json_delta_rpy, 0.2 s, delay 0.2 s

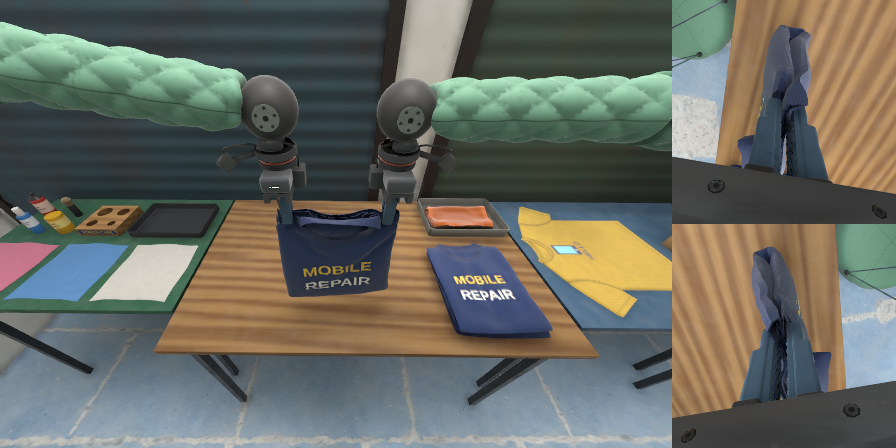R 536 -105 1192, 0 0 -100, -100 -2 0, 7. L 531 102 1196, 0 0 -100, 100 2 0, 6. Base. Head 0 41. Camera 148 2 1515, 75 0 -67, 0 -100 0

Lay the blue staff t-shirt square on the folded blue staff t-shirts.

{"right": {"position": {"x": -0.5, "y": 0.3, "z": 0.3}, "grip": 0.05}, "left": {"position": {"x": -0.6, "y": 0.3, "z": 0.2}}, "base": {"forward": -7.1, "left": -47.6, "turn_left": -0.1}}
